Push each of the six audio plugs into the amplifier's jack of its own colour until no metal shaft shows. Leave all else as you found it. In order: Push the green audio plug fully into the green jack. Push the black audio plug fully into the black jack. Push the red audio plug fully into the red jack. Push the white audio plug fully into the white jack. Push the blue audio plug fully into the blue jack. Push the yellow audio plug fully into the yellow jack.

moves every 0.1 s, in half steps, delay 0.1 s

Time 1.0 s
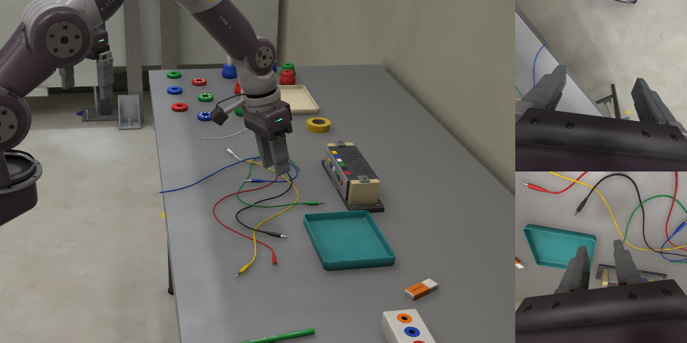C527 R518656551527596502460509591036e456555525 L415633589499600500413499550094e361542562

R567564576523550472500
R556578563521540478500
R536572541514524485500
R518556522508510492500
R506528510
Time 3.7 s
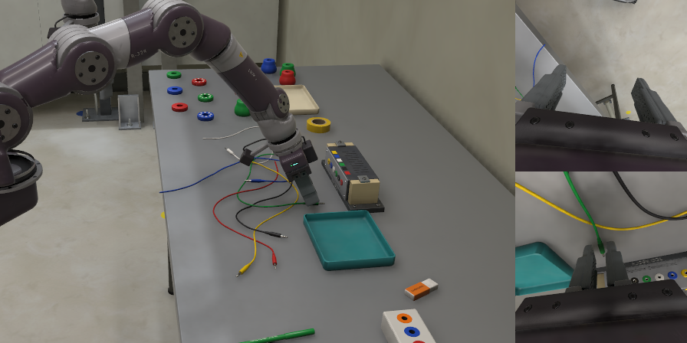C527 R534681565542591504490500600018e466581536 L415633589499600500413499550094e361541562

R498510500
R498510500
R498498500
hold
hold
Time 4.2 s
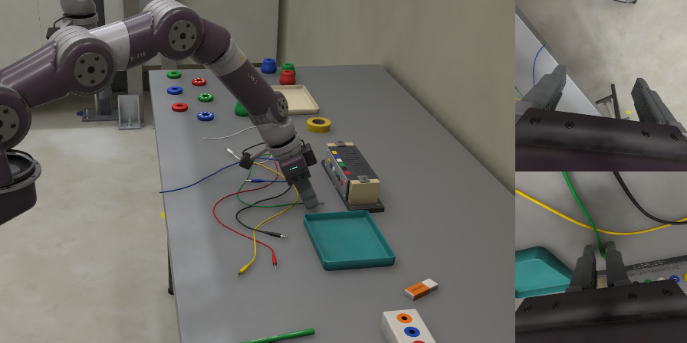C527 R534682565542591504490500600018e466582536 L415633589499600500413499550094e361542562

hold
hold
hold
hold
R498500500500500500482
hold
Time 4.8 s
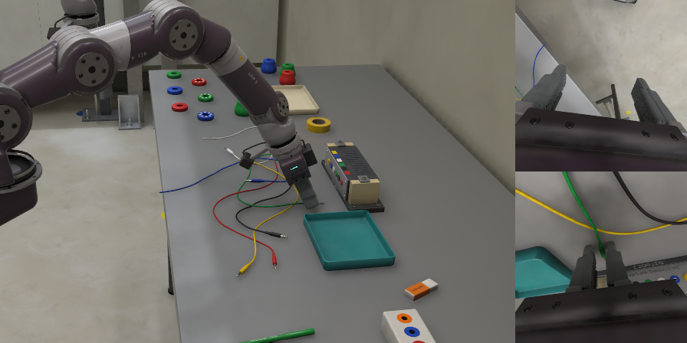C527 R534682565542591504490500600018e466582536 L415633589499600500413499550094e361541562

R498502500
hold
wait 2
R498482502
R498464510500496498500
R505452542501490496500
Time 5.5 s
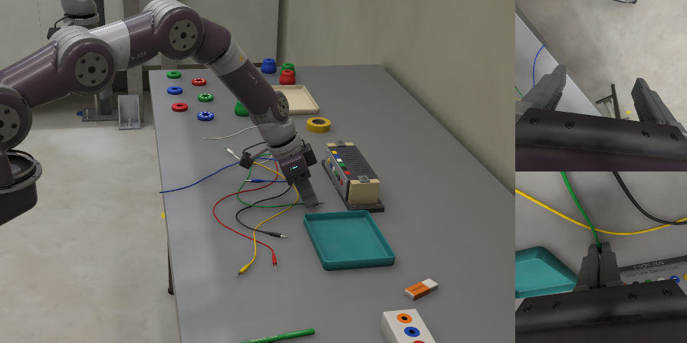C527 R534680566542591504490500599006e465580536 L416633589499600500413499550094e361542562

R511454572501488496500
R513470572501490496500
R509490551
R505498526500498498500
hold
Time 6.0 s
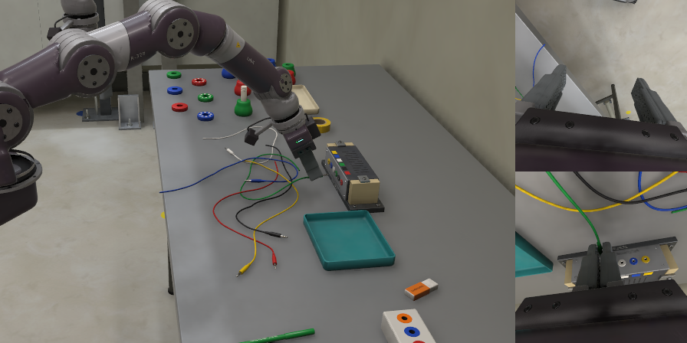C527 R537673581543590507482500598006e464585541 L415633589499600500413499550094e361541562

R498494500
hold
hold
R502498500
R506498501
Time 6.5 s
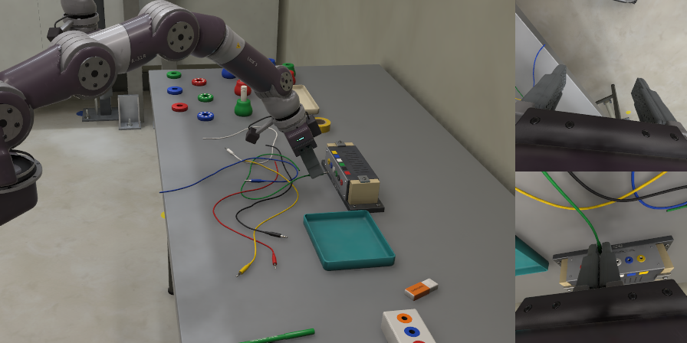C527 R537673581544590508482500598006e464585541 L415633589499600500413499550094e361541562

R508498500
R510498500
R510496502
R508496502
R508496502
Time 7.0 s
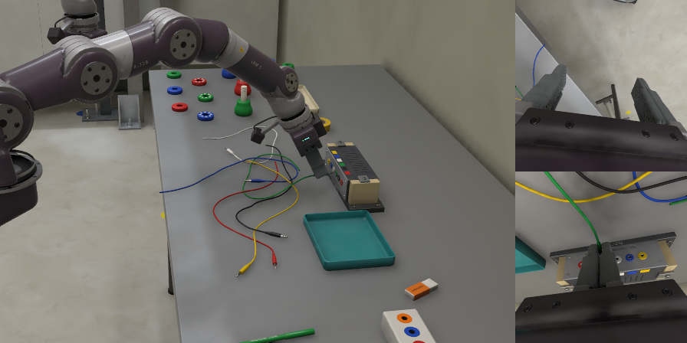C527 R540673582544590508482500598006e465589541 L415633589499600500413499550094e361541562

R508498502
R514498501501500496500
R518496502503500486500
R521494505504500480500
R523492505
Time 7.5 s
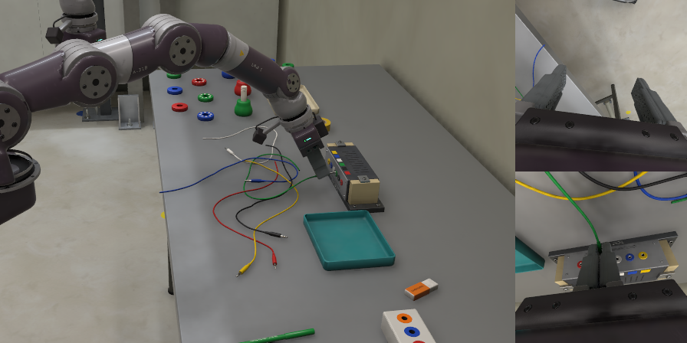C527 R541674582548588507482501598006e465590542 L415633589499600500413500550094e361542562

R523490505
R502500498500500500500
hold
hold
hold
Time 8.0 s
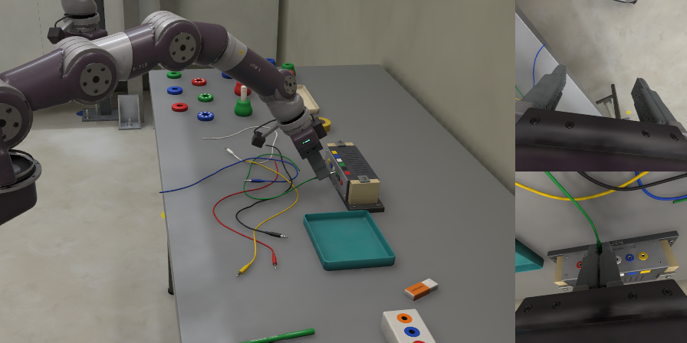C527 R541675582547588507482501598007e465589542 L416633589499600500413499550094e361542562

R502496498 L496498499
hold
hold
hold
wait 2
R488494497
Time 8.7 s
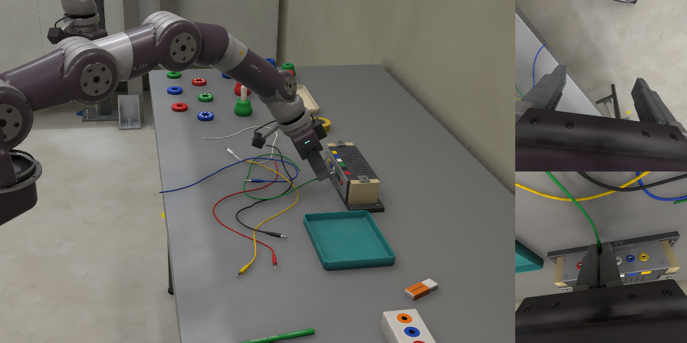C527 R541674582547588507482501598007e465589542 L415633589499600500413499550094e361542562

R475494490
R464496468502500502500
R463498445501500506500
R473510435500500510500
R491522441498500508500 L497498497
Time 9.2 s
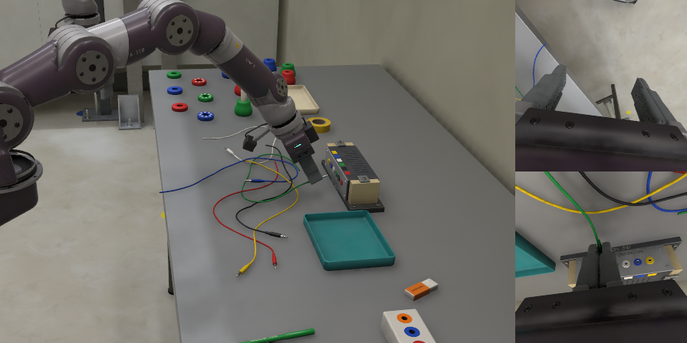C527 R535674574546589508482500598007e464579537 L415633589499600500413499550094e361542562

R502528464499500506500
R507528487
R506518499
R504508501500500500512
L496498499
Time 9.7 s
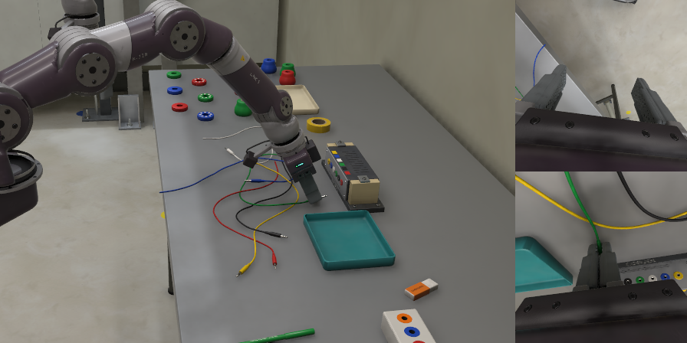C527 R536681568542590508482500598008e467583535 L416633589499600500413499550094e361541562

hold
hold
R498496500500500498517
R498488500
R496480499
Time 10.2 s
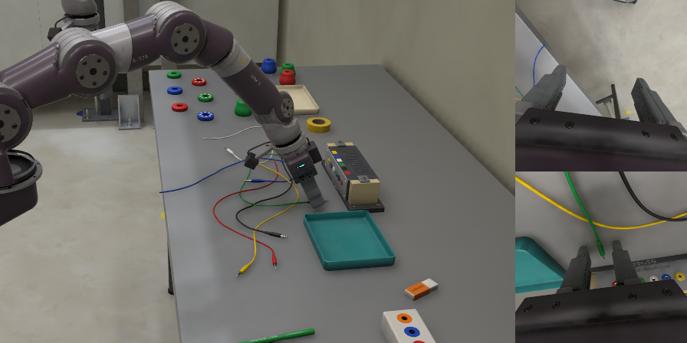C527 R536681568542590508482500598036e467583535 L415633589499600500413499550094e361542562

R496478499
R498480500
R498486500
hold
hold
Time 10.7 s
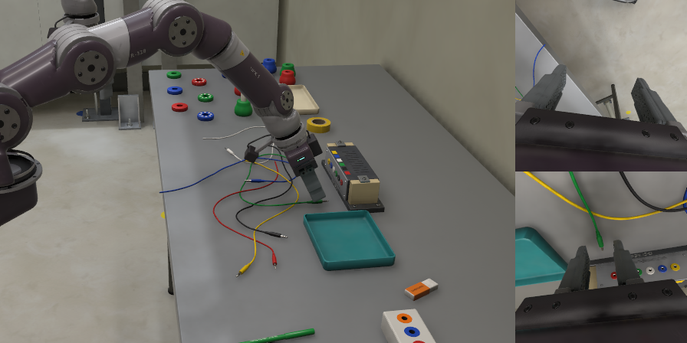C527 R536677568542590508482500598036e466580535 L415633589499600500413499550094e361542562

hold
R498498500500500498482
R497504497
R497508497500500500500
R497510497
R496508499
